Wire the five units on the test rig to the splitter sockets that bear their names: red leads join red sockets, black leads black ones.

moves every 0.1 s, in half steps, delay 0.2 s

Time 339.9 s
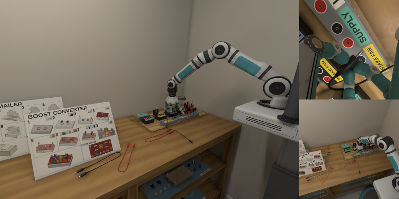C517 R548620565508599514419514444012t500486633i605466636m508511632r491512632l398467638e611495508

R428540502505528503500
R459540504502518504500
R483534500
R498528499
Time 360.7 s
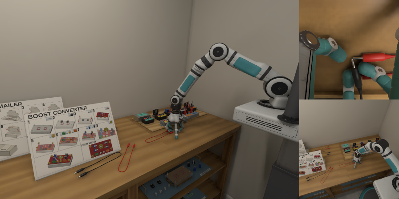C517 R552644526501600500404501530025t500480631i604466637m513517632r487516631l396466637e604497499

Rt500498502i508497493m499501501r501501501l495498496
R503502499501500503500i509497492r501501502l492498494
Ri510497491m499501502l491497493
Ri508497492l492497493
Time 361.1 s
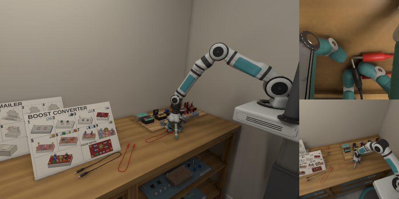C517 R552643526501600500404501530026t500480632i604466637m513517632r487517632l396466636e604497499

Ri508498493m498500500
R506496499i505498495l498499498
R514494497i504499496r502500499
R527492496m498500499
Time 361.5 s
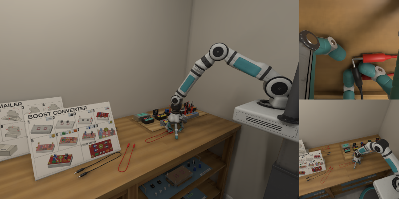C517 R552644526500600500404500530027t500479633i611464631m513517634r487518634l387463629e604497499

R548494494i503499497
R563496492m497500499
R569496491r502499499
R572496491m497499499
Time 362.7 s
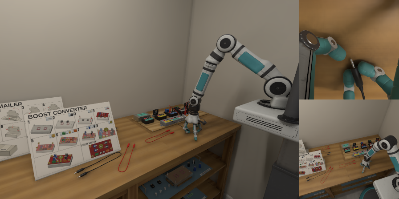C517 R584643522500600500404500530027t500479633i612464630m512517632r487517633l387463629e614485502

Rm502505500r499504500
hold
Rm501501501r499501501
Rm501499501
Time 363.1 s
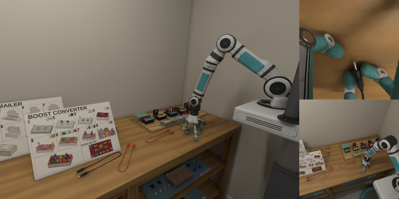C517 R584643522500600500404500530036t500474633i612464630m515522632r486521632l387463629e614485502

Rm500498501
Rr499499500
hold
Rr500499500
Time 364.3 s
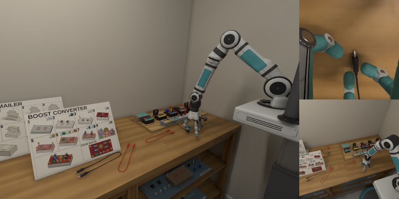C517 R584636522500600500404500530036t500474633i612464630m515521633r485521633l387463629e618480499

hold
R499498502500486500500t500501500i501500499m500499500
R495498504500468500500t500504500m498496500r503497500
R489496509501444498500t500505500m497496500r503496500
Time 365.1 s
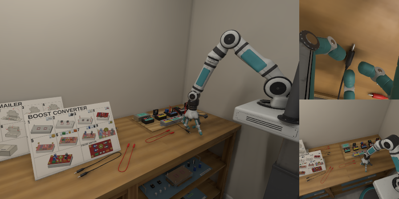C517 R581634524501600500401501483026t500479633i611464631m512517633r488517633l387463629e618480499

R494504505500462500500t500500501i502499498m499499499
R499502502500482500500t500501499i501499499m499498499r501498499l501500501
Rt500503498i497501503m498497498r502497498l506502505
Rt500500501i502499498m500500501r500499500l500499500
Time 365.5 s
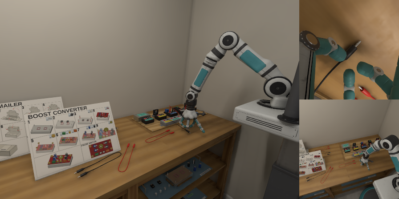C517 R578635526501600501416501446024t500479632i611464631m511516632r488516633l387464629e616482500

Rt500501500i501500499m500499500r501499500l501500500
R502502501500498500500t500501500i499501501m499499500r501499500l504501503
R500514500500488500500t500500501i502500498m500500501r500501500l498500498
R498528499502478501500t500501500i499500500m499499500r501499500l499500500
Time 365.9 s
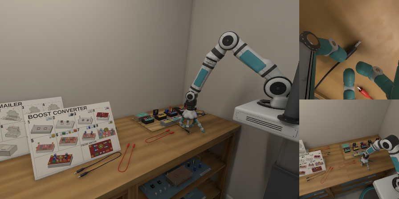C517 R578635526501600500416501445021t500481632i611464631m511515632r489515632l390464631e616482500

R499534497502478501500t500500501i503499497m501501501r499501501l496499496
R501532498500484500500i502499498
R503522499500490500500l498499498
R503512499
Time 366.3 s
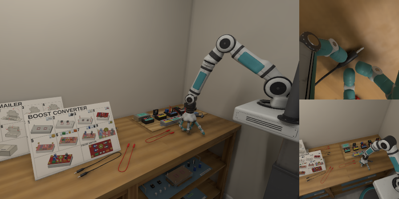C517 R578642526501600501425502434020t500482632i611464630m510514632r490515632l389464631e613486501

hold
hold
Rt500502500m499499500r501499500
Rt500505500m497496500r503496500
hold
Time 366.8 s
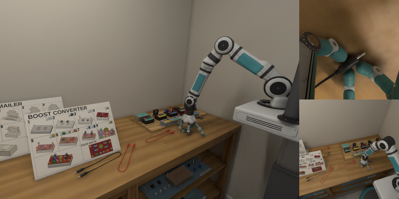C517 R578644526501600501427502432021t500481632i613463629m511515632r489515632l387463629e612488502

Rt500505500m497496500r503496500
Rt500505500m497496500r503496500
Rt500501500m499500500r501500500
Rt500502498i498501502m499499498r501499498l503501502
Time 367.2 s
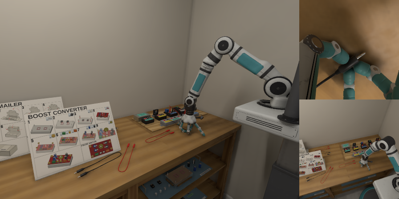C517 R578644526501600501427502432013t500486633i613463629m509512633r491512633l387463629e612488502

Ri495502505l506502505
Rt500503497i494502505m498497498r501497498l506502505
Rt500503498i494502505
Ri497501503m499497499l504501503
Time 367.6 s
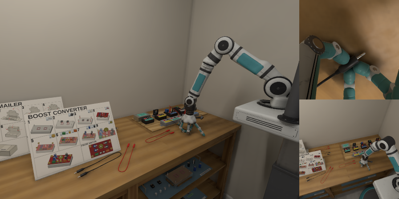C517 R578644526501600501427502432011t500487633i611464631m508511632r492512632l390464631e612488502

Ri496501503l504501503
hold
Ri498501502l503501503
R503496499i497501502l503501503
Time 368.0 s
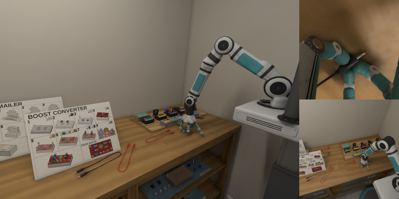C517 R578644526501600501427502432011t500487633i607466635m508511633r492511632l394465634e612488502

R503490499r501498499l504502503
R502476501i499500500l503501502
R502456504i498500501
R503434517500498500500
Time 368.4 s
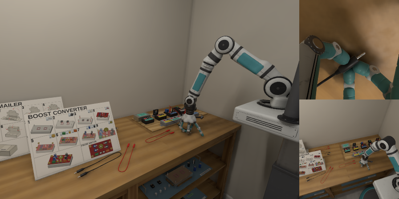C517 R578643526502600501427502432011t500487633i603467637m508511633r492511632l397467637e612488502

R502420533503494499500
R500424558506490499500
R497436580507486497500
R496454599508484496500
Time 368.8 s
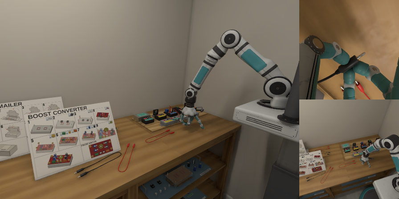C517 R578629531501600503429503430011t500487633i602467638m508511633r492511633l398467638e619479499

R495468608508482496500
R496484606509482494500
R497500597509482497500
R497526573508486498500
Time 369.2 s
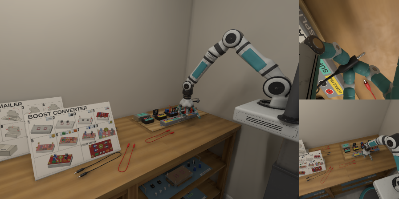C517 R576620552504600508438509422011t500487633i602467638m508511633r492511633l398467638e623478504

R499548545506492499500
R501552520
R502542504
R503532499
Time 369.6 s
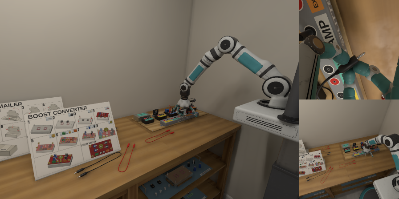C517 R575627566505599513445513417011t500487633i602467638m508511633r492511633l398467638e621486511

R504528498
R503522499
R502518497
R502514497
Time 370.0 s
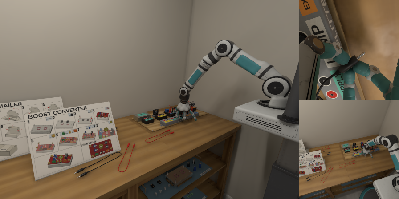C517 R575634566505599513445513418011t500487633i602467638m508511633r492511633l398467638e619492514

R503518495
R506524495499500497500
R506526495
R505508496
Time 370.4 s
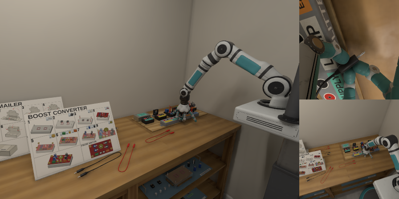C517 R575636566503599513445513417010t500486633i602467638m508510633r494510631l398467637e618493514

R505490496
R506464495
R507440493
R502416504500508500500
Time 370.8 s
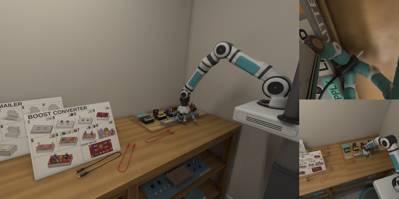C517 R576637565505599513445514418010t500487633i602467638m508511633r493511632l398467637e617494514

R495402521502516501500
R484408552503532502500
R476424575503546502500
R468448594503556502500
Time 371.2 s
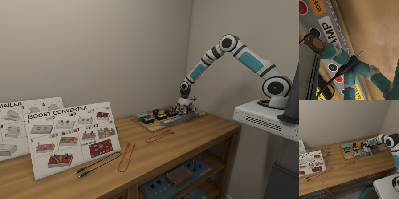C517 R575619568505599514438514423010t500487633i602467638m508511633r493511632l398467637e622484510

R464470599505560503500
R470508584505552503500
R479542563505540503500
R491574535503522502500
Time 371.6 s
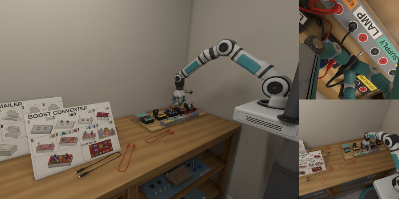C517 R568610587509599514412514454010t500487633i602467638m508511633r493511632l398467637e621490515

R498590513503508502500
R502578501
R502552497
R502534497
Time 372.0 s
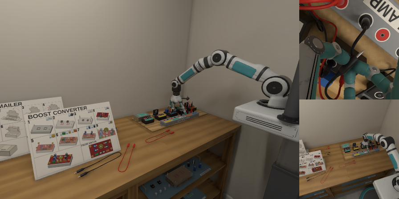C517 R565627594510599514406514468010t500487633i602467638m508511633r493511632l398467637e617506522

R505526496
R506512492
R508502484
R508492481
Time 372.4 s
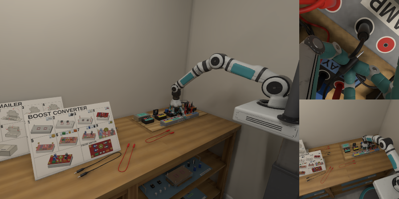C517 R565634593510598514406514468010t500487633i602467638m508511633r493511632l398467637e615511524

R510488482
R510490482
R508490484
R506482492
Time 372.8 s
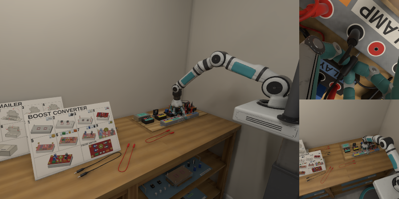C517 R567633590509598515406514468010t500488632i602467638m507512633r492510632l397466637e616508522

R504474498
R503464499t500502499m499497498l501501501
R503452499
R505428503500498500500
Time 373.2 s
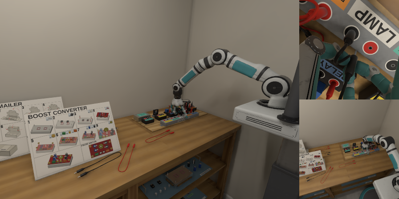C517 R567629588510598515406514468009t500488632i602467638m508511633r493509632l397466637e616504521

R508408513499494502500r501500500
R520416538498482503500
R532442567497470508500
R542470594498458511500
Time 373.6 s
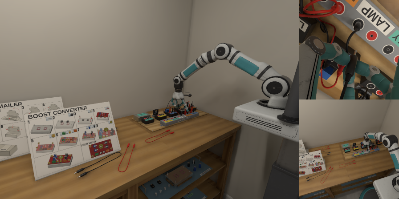C517 R568613590508599515408513464009t500488632i602467638m508511633r493509632l398467638e620496519

R551486610499450512500
R554494616501446513500
R550498611504448512500
R544514592505456511500
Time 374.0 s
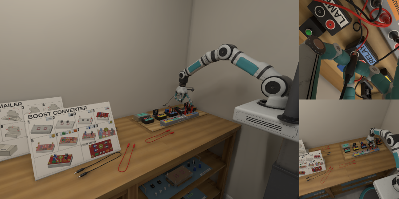C517 R577608611496599514423506436009t500488632i602467638m508511633r493509632l398467638e628497526

R533528569506466509500
R519544537504480505500
R508552513503492502500
R502558501502498501500
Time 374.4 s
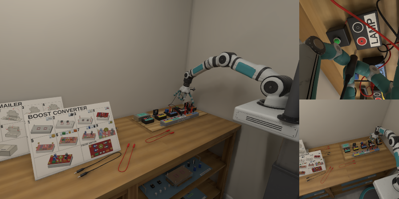C517 R584612630485598514445503417009t500488632i602467638m508511633r493509632l398467638e635509536

R501552498
R502540497
R501524498
R501510498
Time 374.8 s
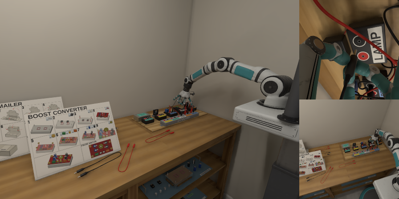C517 R584624630485598514446503416009t500488632i602467638m508511633r493509632l398467638e635517539

hold
hold
hold
hold
hold
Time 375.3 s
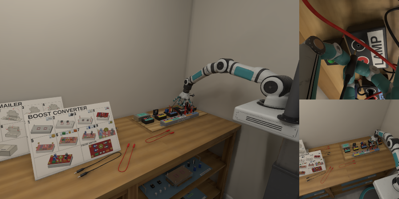C517 R584626630484598514446503416009t500488632i602467638m508511633r493509632l398467638e635519539

hold
R502498497
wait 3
R501502498503500499500
R499508494507500497500
R497510493508500496500
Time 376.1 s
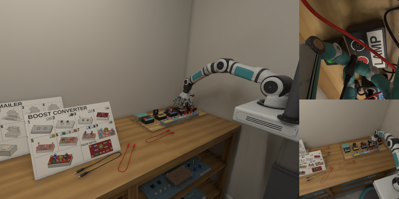C517 R584627630485598514446504416009t500488632i602467638m508511633r493509632l398467638e634519539

R499508494506502495500
R501508498504502498500
R504512498
hold
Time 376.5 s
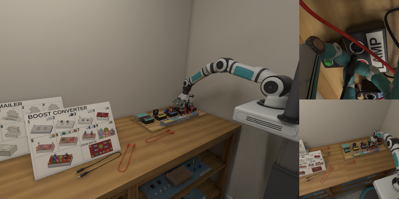C517 R584629629488597519446509417009t500488632i602467638m508511633r493509632l398467638e633518538

R504504498
R505500496
R507500493
R509498494
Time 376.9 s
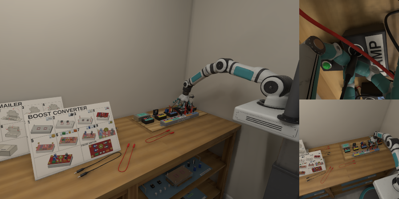C517 R584631629487597519445509417009t500488632i602467638m508511633r493509632l398467638e633519538

R509498497497500501500
R508498498496498502500
R507500500
R504500501499500502500
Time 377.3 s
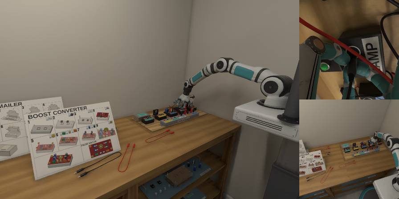C517 R586631629487598518446508417009t500488632i602467638m507512633r493509632l398467638e634518538

hold
hold
R502498501
R501498503
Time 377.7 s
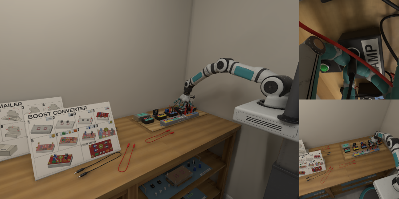C517 R586631629486598517446507416009t500488632i602467638m507512633r493509632l398467638e634518539

R501500503
R501500503
hold
hold
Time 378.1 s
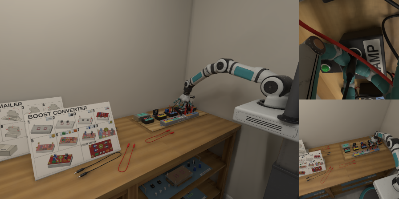C517 R586631630486598517446507416009t500488632i602467638m507512633r493509632l398467638e634519539

hold
R503498499t500504497m497494496r502497498
Rt500509493i498501501m495491493r504494494l502501501
R502502501t500512490i494502504m493488490r506492492l505502503
R502504501i494502504m493488490l507502504
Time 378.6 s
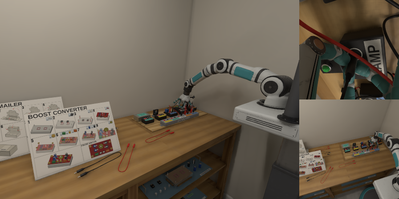C517 R586631630486598517446507416008t500489632i602467638m507512633r493509632l398467638e634520539

R503504499t500509493i493502504m494489492r504496496l507502504
R504506498t500510492i493502504m494488492r504496496l506502504
R502506497i494502503r505495496l506502503
R501508498
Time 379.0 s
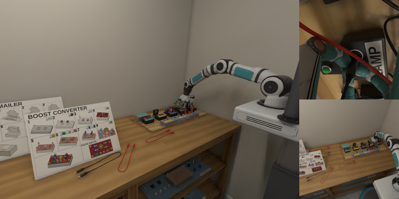C517 R586632630486598517446507416004t500490631i596469642m506512632r495505629l404469641e634521539

Ri497501501
hold
hold
hold
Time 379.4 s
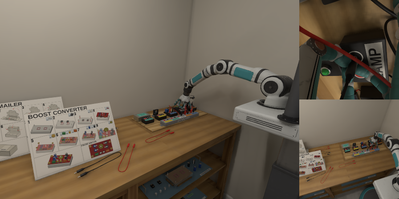C517 R586633630486598517446507416004t500490631i590470644m506512632r495504629l410471645e634521540

R502500497r505496495
Rt500506494i506498497m496491494r503499497l494498497
Rt500498499i513496493m501498498r498506501l487496493
Rt500492502i517495489m504503501r495510504l482494489
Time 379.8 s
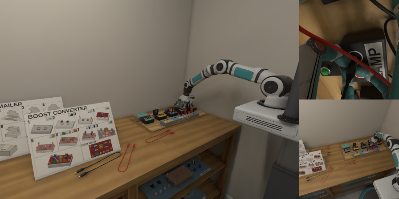C517 R586633630486598517446507416004t500490631i589471645m506512632r495504629l410471645e634521540

Rt500491502i513496491m505503501r494511504l487496491
Rt500492502i511497492m505504501l489496491
Rt500497501m503502501r498503501l493498494
Ri505498496m501501500
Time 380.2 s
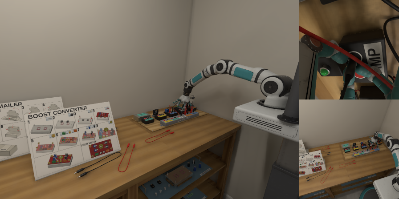C517 R586633630486598517446507416018t500483632i605466635m510514632r490513632l394465635e634521539

R503494499t500501500i503499497
R507478497
R512462493
R509460494
